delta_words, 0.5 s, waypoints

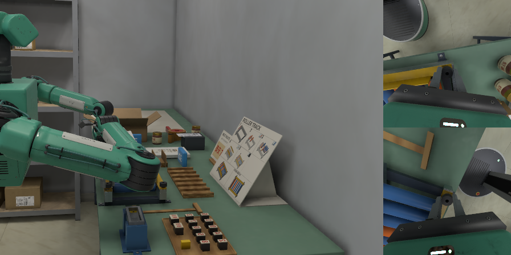R -282 515 1600, 0 100 1, -73 0 -69, 27. L -362 515 1963, 1 100 0, 13 0 99, 26. Base. Camera 600, 1 19 98, 100 -3 0

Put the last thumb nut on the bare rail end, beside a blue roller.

R right 1 down 1 near 1 tipaway 0 open 15 L right 0 tipaway 0 open 15 B500500500
